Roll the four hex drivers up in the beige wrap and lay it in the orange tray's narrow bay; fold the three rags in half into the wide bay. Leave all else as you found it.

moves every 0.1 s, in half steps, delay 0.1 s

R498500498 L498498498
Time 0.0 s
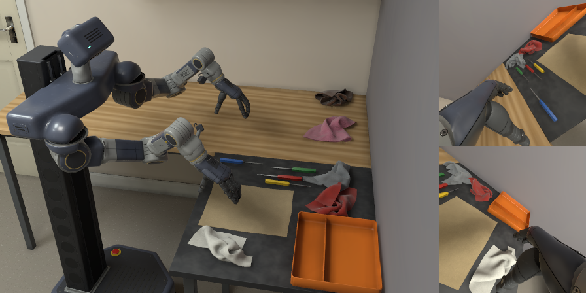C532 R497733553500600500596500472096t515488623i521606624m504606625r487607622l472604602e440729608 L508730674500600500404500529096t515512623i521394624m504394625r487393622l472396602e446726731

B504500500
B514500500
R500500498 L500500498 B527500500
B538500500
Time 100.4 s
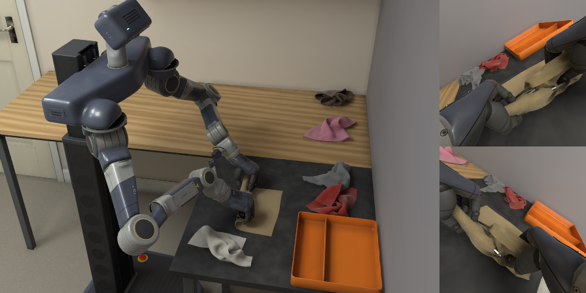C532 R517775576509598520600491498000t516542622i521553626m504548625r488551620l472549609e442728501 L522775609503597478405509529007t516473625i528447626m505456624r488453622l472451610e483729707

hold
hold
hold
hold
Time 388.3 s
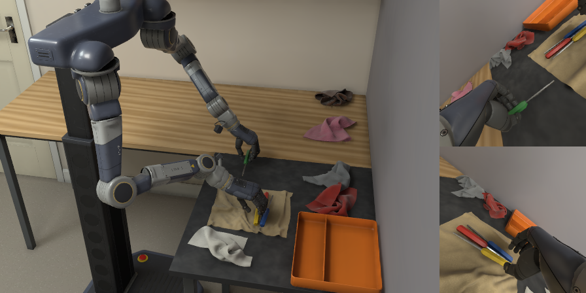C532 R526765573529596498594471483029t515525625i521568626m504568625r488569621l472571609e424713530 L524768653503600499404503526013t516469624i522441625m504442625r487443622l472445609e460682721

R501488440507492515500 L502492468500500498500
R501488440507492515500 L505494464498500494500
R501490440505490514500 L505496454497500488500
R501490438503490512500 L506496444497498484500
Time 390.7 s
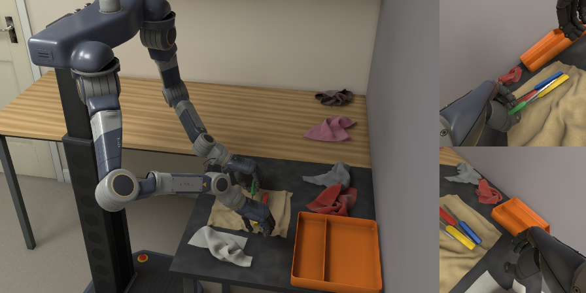C532 R527762544507599509600493497028t515525625i521568626m504568625r488569621l472571609e432690501 L527769603536593492409537519013t516469624i522441625m504442625r487443622l472445609e454713685

L501524456i499510497r500504498
L498516474
L499504492
hold
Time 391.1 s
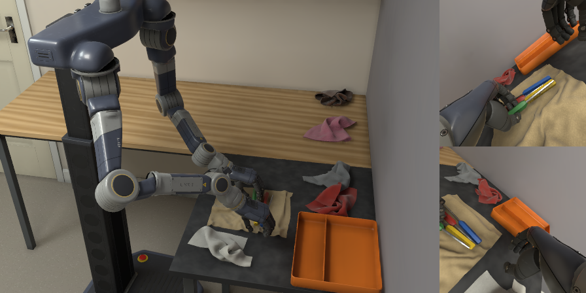C532 R527762544507599509600493497028t515525625i521568626m504568625r488569621l472571609e432690501 L527773595536593493409537519013t516469624i521441626m504442625r487444621l472445609e449717673

hold
hold
hold
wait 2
R498498502 L498498504
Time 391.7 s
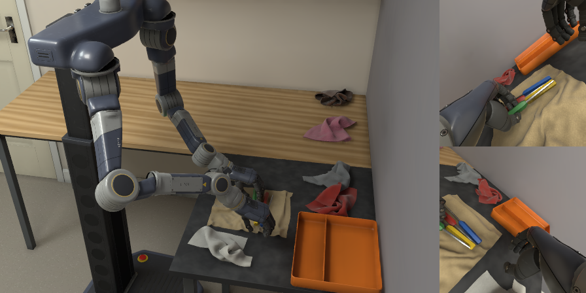C532 R527762544507599509600493497028t515525625i521568626m504568625r488569621l472571609e432690501 L528773595537593492409537519013t516469624i521441626m504442625r487444621l472445609e449717673

hold
hold
hold
L500504502
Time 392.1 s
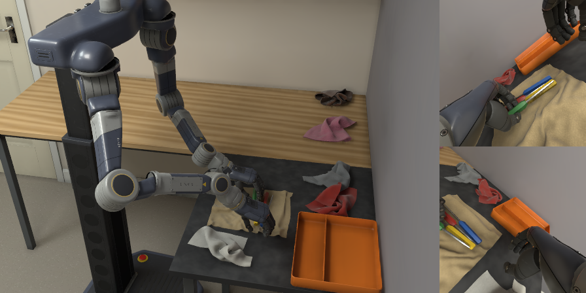C532 R527762544507599509600493497028t515525625i521568626m504568625r488569621l472571609e432690501 L528772595537593492409537519013t516469624i521441626m504442625r487444621l472445609e449717673

L500508502
L500510500
L500510500500502498500t498483495i499511496r501502499
hold
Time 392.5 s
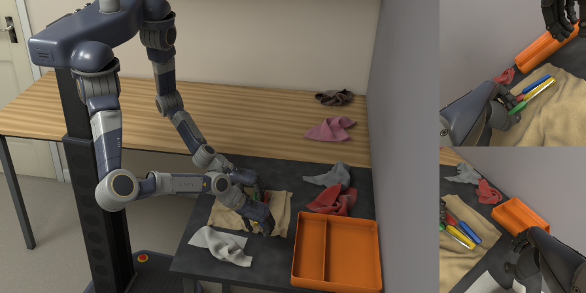C532 R527762544507599509600493497028t515525625i521568626m504568625r488569621l472571609e432690501 L528774595537593492409537519013t516469624i521441626m504442625r487444621l472445609e449717672

L500500502500500500500t501481494
hold
hold
hold
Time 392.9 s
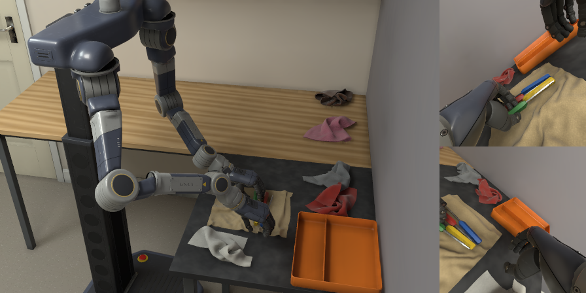C532 R527762544507599509600493497028t515525625i521568626m504568625r488569621l472571609e432690501 L528775595537593492410538520012t516469624i521441626m504442625r488443621l472445609e449717672

L498502502m500505498r500502499l500501500
L498500502t500484495i500509497m500503498r500500499l500499501
Lt500493498i500502499m500498500r500496500l499493501
Lt499501500i500495500m500494500r500495500l501492500
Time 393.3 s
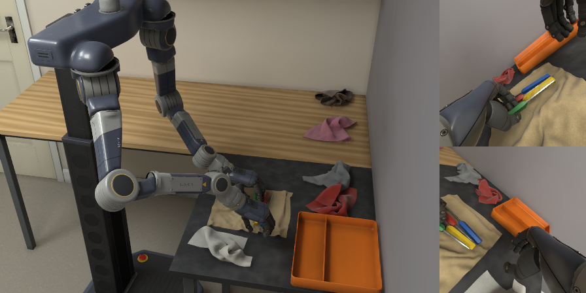C532 R527762544507599509600493497028t515525625i521568626m504568625r488569621l472571609e432690501 L528775595537593492410538520013t516469624i521441626m504441625r487442621l472445609e449717672

Lt499504500i500494499m500494500r500494500l500490500
Li500495499m500495500r500494500l500492500
Lt499505500m500498500l500495500
Lt499505500i500499500
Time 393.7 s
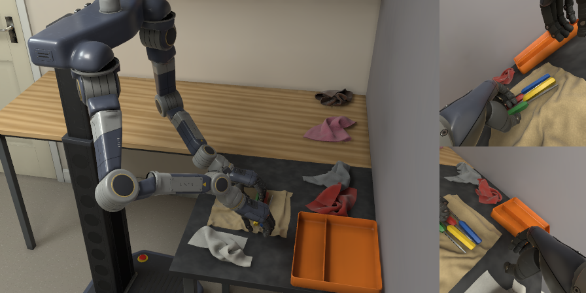C532 R527762544507599509600493497028t515525625i521568626m504568625r488569621l472571609e432690501 L528775595537593492410538520021t516470624i521434625m504434625r487435621l472433610e449717672

hold
Lt499505501
hold
Lt499504501
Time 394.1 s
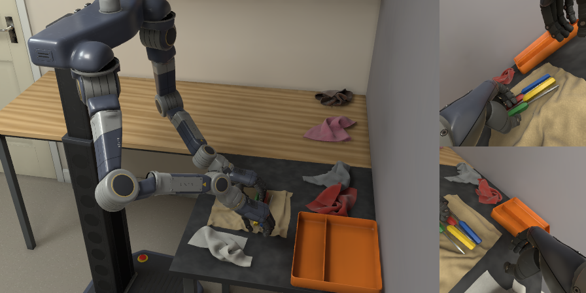C532 R527762544507599509600493497028t515525625i521568626m504568625r488569621l472571609e432690501 L528775595537593492410538520023t515472624i521434625m504434625r487434621l472432609e449717672

Lt499504501
Rt500499500i500501500m500501500l500501500 L498500502t499508501i500498500m500497500r500497500l500497500
Rr500501500 L494482504t499509501i500497500l500496500
L488462505t499509501r500497500e508496523
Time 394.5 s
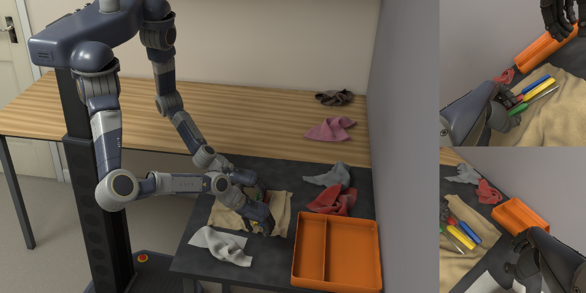C532 R527762544507599509600493497029t515525625i521569626m504569625r488569621l472571609e432690501 L528774595537593492409538520026t515474624i521433625m504432625r487432621l472430609e449717672

R506500506 L497460510500502504500t500502500
R515500515498500502500 L519472517501504510500t501497500
R522502522498500504500 L538482523503508516500
R530504526498500504500 L550488526503510518500t501497500
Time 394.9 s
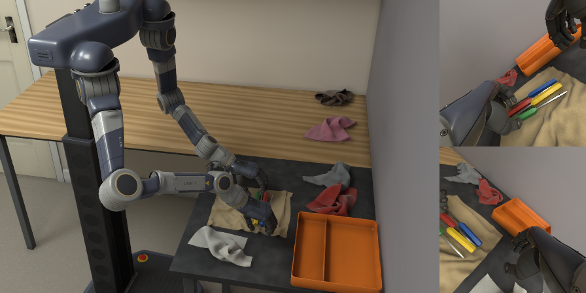C532 R529762546506599508600494497030t515524625i521569626m504569625r488570621l472572609e435691502 L530767598532595492408533522032t515478625i521431625m504431625r487430621l472428609e450716676

R532504529496500504500 L552490526501510516500
R528504526 L545492521501510514500e500506468
R522504522498500502500 L535496519503508512500e529500492
R520504522 L533498515503508512500e559490519
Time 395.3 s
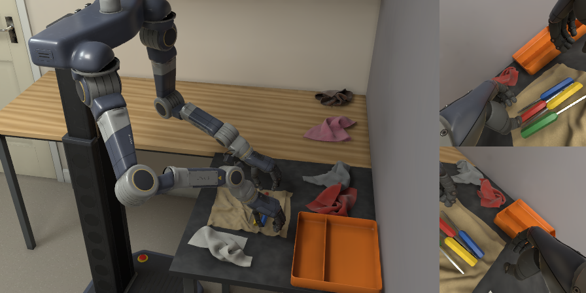C532 R536763552503600506600497497030t515524625i521569626m504569625r488570621l472572609e444691506 L540766603518598491407520530030t515476625i521431625m504431625r487430621l472428609e449717671

R522504522 L537496513501506512500e576482532
R526508526500500500500 L541500509501508512500
R530514528 L544506507503508514500
R530520530 L542512501503508514500
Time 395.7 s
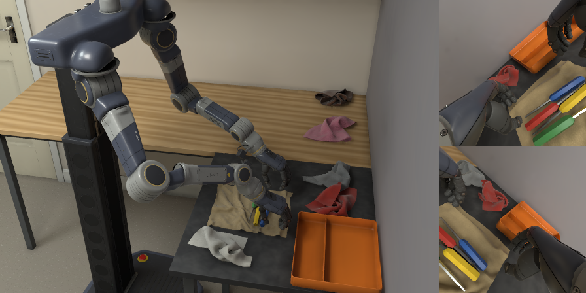C532 R542765557503600506600498498030t515524625i521569626m504569625r488570621l472572609e451691511 L548766605508599493407510536030t515476625i521431625m504431625r487430621l472428609e464714676

R526522528e538498533 L538516497503508512500
R515514517e527496520 L522510498
Re510498507
L496498502
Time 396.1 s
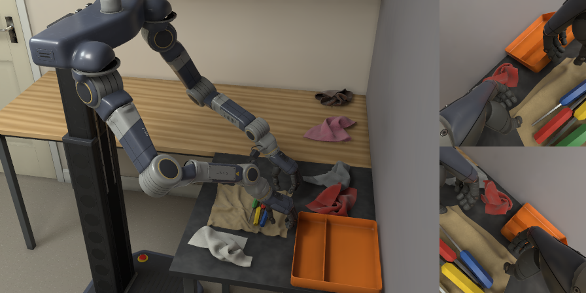C532 R547769561502600505600498497030t515524625i521569626m504569625r488570621l472572609e458691517 L555769605500600494408502540030t515476625i521431625m504431625r487430621l472428609e479708677

hold
hold
hold
hold
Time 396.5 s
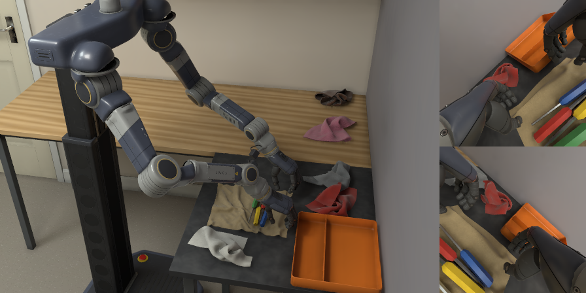C532 R546769561503600505600497497030t515524625i521569626m504569625r488570621l472572609e458691517 L554769605501600494408503539030t515476625i521431625m504431625r487430621l472428609e479708677

R500498502 L498500500
hold
hold
hold
R484498505504500498500t500493500i500507500m500507500r500507500l500507500 L484496501496500502500t500508500i500492500m500491500r500492500l500492500
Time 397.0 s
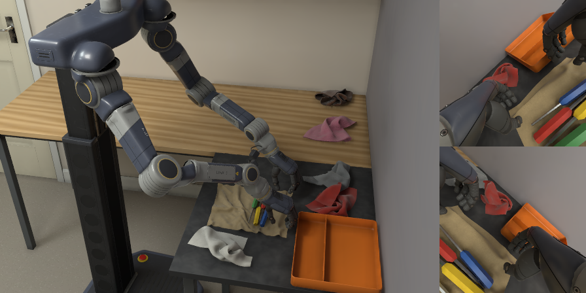C532 R547769562503600506600497497030t515524625i521569626m504569625r488570621l472572609e458691517 L555769605501600494408503539030t515476625i521431625m504431625r487430621l472428609e479708677

R471496508508502497500t500484500i500516500m500516500r500514500l500516500 L472494502492498501500t500516500i500483500m500483500r500483500l500483500
R467494510508504497500t500477500i500522500m500522500r500522500l500521498 L466494501490496501500t500523499i500477500m500481500r500482501l500481498
R469494510508502497500t500481500i500519500m500518500r500518500l500516497 L466494501490498501500t500518500i500482500m500482500r500483500l501487497
R471496510508502499500r500511500l500508497 L470496502492498501500m500489500l500492497
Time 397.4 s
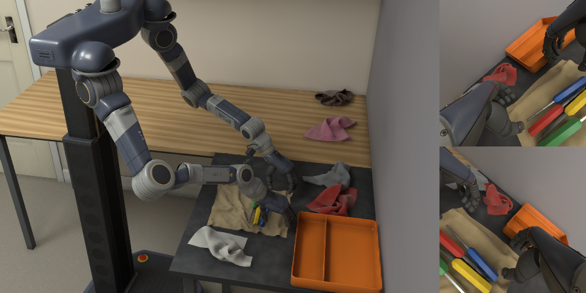C532 R542768563505599510600496496060t515509625i521585626m504585626r488585622l472588609e452694515 L550768605500599489408504538061t515491625i521414625m504415625r487415622l472412609e473711678

R473500510506502498500i500504499 L474498500492498501500t500504500l500496499e470508504
R475500510506502498500 L474498500494498502500l500498499e472508502
R477498510506502498500 L474498500494498500500r500499500e470508498
R477498508504502498500 L476498500494498500500e472508498
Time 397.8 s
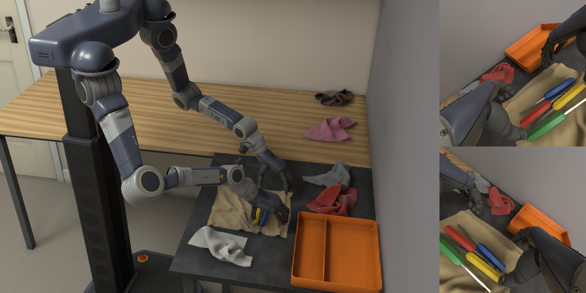C532 R537768565507599515600494494082t515498625i521595625m504595626r488595622l473593608e445697514 L544768604499599483407506536082t515501625i521405625m504405626r487405622l473405607e464713679

R479498508504502498500 L478498500l499497499e474508496
R481498509 L478500500498500502500
R483500509 L482500501
R485502509 L482502499
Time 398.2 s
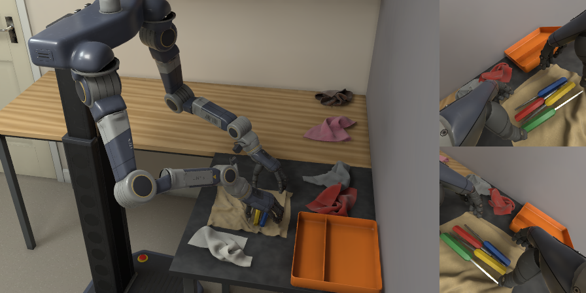C532 R533768567508598518600493493082t515498625i521596625m504595626r488595622l473593608e440700514 L539768604500598480407507535082t515501625i521405625m504405625r487404622l473405607e458715678

R487506509 L484506499
R489512509 L486510499
R491512507 L488512501
R494508506 L490508501
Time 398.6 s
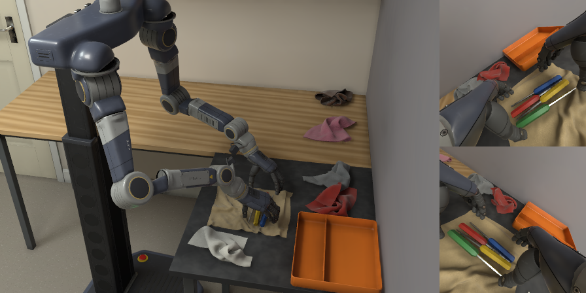C532 R530769569508598518600493493082t515498625i521596625m504595626r488595622l473593608e438702516 L536769604499598480407507535082t515501625i521405625m504405625r487404622l472404606e454716676

hold
L498500500
hold
hold
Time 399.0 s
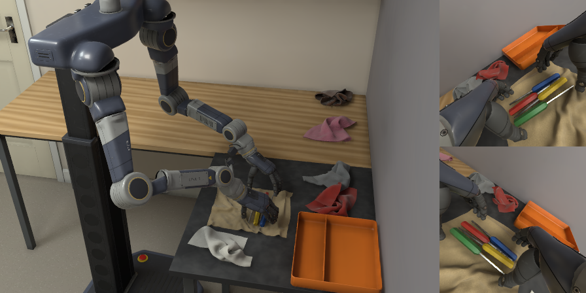C532 R529771570508598518600493493082t515498625i521596625m504595626r488595622l473593608e438703517 L535770604499598480407506535082t515501625i521405625m504405625r487404622l472404606e453716676

hold
hold
hold
L496498502
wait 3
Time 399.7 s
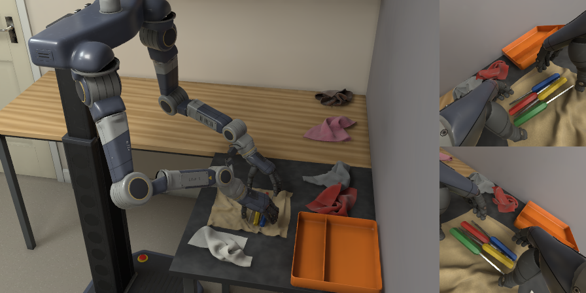C532 R529771570508598518600493493082t515498625i521596625m504595626r488595622l473593608e438703516 L535770604499598480407506535082t515501625i521405625m504405625r487404622l472404606e453716676

R498504500 L498504502
R498512500 L498512502500498498500
R498514500500500498500 L498516500
R498514500 L500514502
R498514500 L500514502
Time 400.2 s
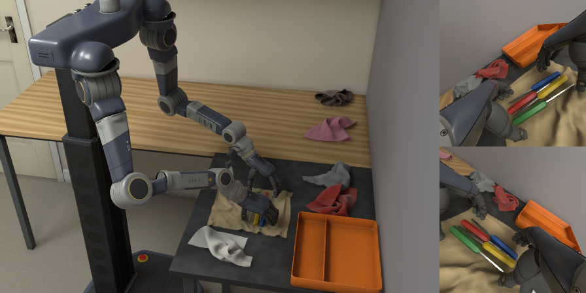C532 R529773570508598518599493493082t515498625i521596625m504595626r488595622l473593608e437703517 L535773604500598480406507534082t515501625i521405625m504405625r487404622l472404606e452716675

R500512502 L498514502
R500506502
R498502502
Re504496496
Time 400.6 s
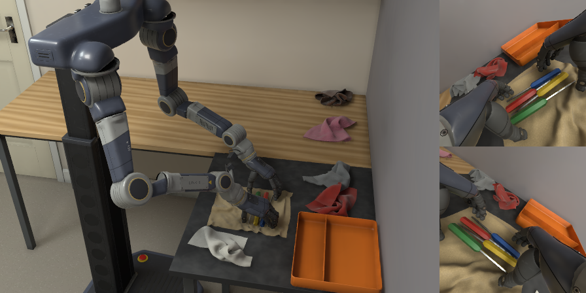C532 R530775570508598518599493493082t515498625i521596625m504595626r488595622l473593608e437704519 L536775604500598480406507534082t515501625i521405625m504405625r487404622l472404606e452716675

L498500500
Rt501500499
hold
Rt501502499i500495500m500496499r500496500l500495501 Lt500496500i500505500m500504500r500504500l500503501
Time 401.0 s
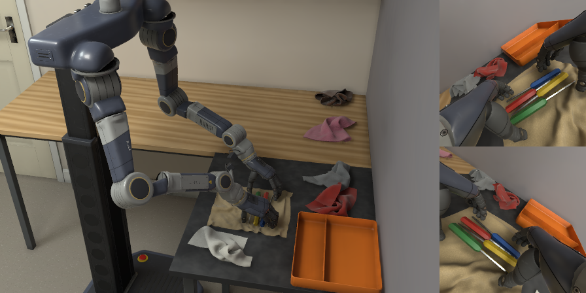C532 R530775570508598518599493493082t515498625i521596625m504595626r488595622l473593608e438704518 L536775604500598480406507534082t515502625i521405625m504405625r487404622l472404606e452716674

Rt500511500i500487500m500489499r500489500l500494501 Lt500489500i500513500m500512500r500512500l500511503
Rt500515500i500487500m500488500r500489500l499495501 Lt500489500i500512500m500512500l500509502
Rt500504500i500499500m501500500r500494500l499500499 Lt500489500i500505500m500506500r500505500l500508501
Rt500507500i500498500m500499500r500494500l499498499 Lt500497500i500504500m500505500r500505500l500504500
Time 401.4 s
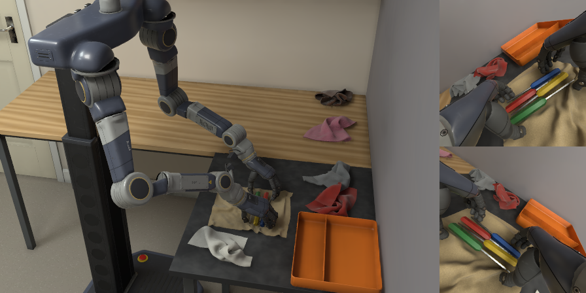C532 R529775570508598518599493493062t515507624i521584625m504585625r488586622l474584611e438704518 L535775604500598480406507534063t515493625i521416625m504415626r487414622l472413609e452716674

Rt500508500i500496500m500497500r500494500l499498498 Lt500497500
Rt500504500i500497500m500497500r500497500l499505498 Li500502500m500501500r500507500l500504500
Rt500501500i500497500m500495500l499502499 Lt500493500i500504500m500502500r500506500l500505500
Rt500503500i500497500m500499500r500497500l500496500 Lt500499500i500501500m500501500r500502500l500502500
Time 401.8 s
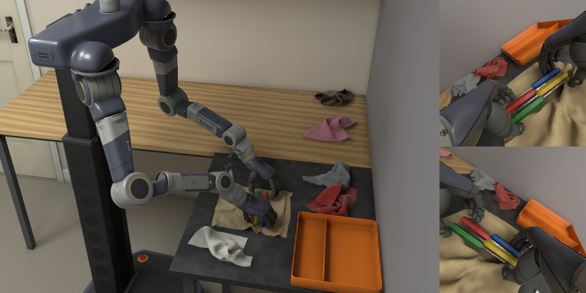C532 R530776570508598518599493493052t515515624i521581625m504583625r488580622l473582609e438704518 L536775604500598480406507534055t515489625i521419625m504419626r487420622l473418609e452716674

Rt500507500i500496500m500499500 Lt500495500i500504500m500503500r500504500l500504500
Rt500507500i500496500m500499500r500496500l500496500 Lt500501500i500499500m500499500r500496500l500496500
R498498500m500498500r500497500l500497500 Lm500499500l500496500
Ri500497500r500497500 Lt499502500i500498500
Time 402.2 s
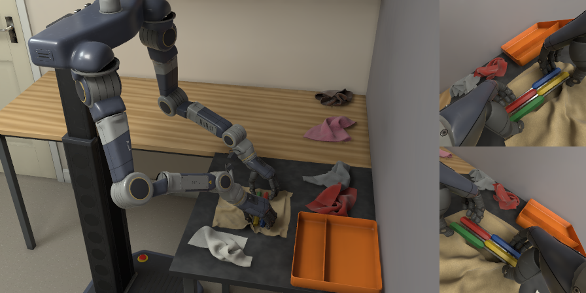C532 R530775570509598518599493493046t516519624i521579625m504581625r488577622l472579609e438704518 L536775604500598480406507534049t515486625i521422625m504421626r487424622l472421609e452717674

Rt500501500m500498500l500497500
Rt499493500i500502500m500499500r500505500l500505500
Rt499492500m500501500
Rm500501500
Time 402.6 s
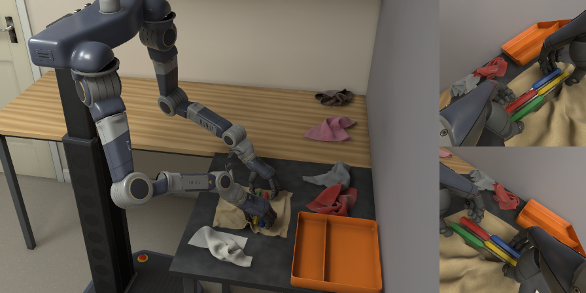C532 R530775570509598518599493493045t515518624i521578625m504579625r488575622l472577609e438704518 L536775604500598480406507534052t515487625i521420625m504419626r487419622l473417609e452717674

Rt500499500
Lt500501499
hold
Rt500493500i500507500m500508500r500508500l500508500 Lt500509500i500493500m500493500r500493500l500493500
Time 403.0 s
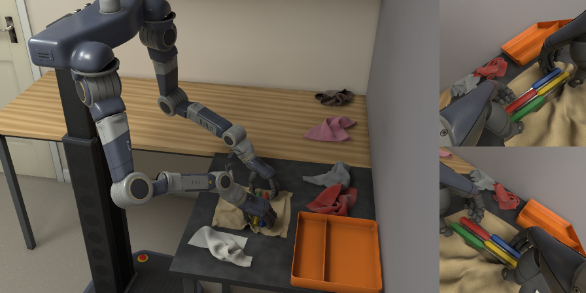C532 R530775570508598518599493493051t515513624i521580625m504580625r488580622l472582609e438704518 L536775604500598480406507534052t515487624i521420625m504419626r487419622l473417609e452717674

Rt500490500i500510500m500511500r500511500 Lt500510500i500490500m500490500r500490500
Rl501505499
Rl500503499 Lt500505500l500497499
Rm500501500
